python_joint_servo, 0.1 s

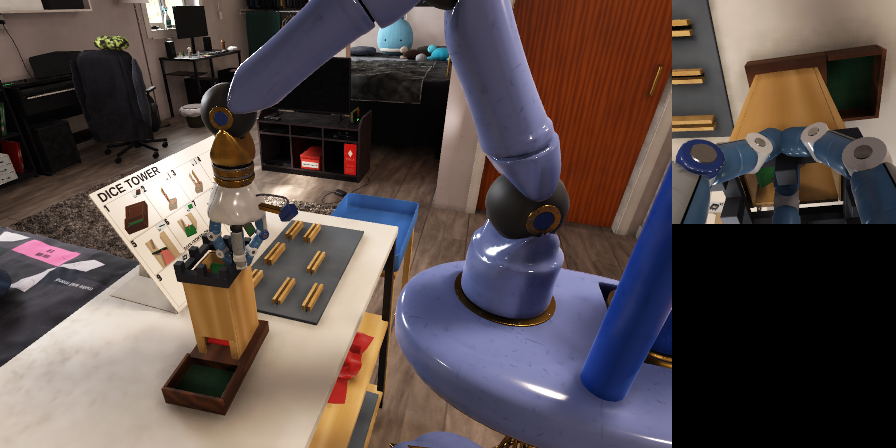R joints -23 20 -7 108 1 49 -43, 485 126 214, 7 -1 -100, 51 86 3, 6, tips 0 -7 146, 7 1 143, -15 11 147. Torso joints 590. Base. Camera 146 595 594, 30 -82 -49, -94 -34 0
arm.servo_j([-0.404, 0.352, -0.121, 1.879, 0.019, 0.850, -0.754])
arm.gripper.move(0.006)
arm.move_thumb(0.000, -0.007, 0.146)
arm.move_index(0.007, 0.001, 0.143)
arm.move_middle(-0.015, 0.011, 0.147)
torso.move(0.590)
base.move(0.000, 0.000, 0.000)

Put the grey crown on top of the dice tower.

arm.servo_j([-0.404, 0.358, -0.120, 1.885, 0.019, 0.837, -0.753])
arm.gripper.move(0.003)
arm.move_thumb(0.000, 0.007, 0.138)
arm.move_index(-0.010, -0.006, 0.131)
arm.move_middle(0.009, -0.007, 0.131)
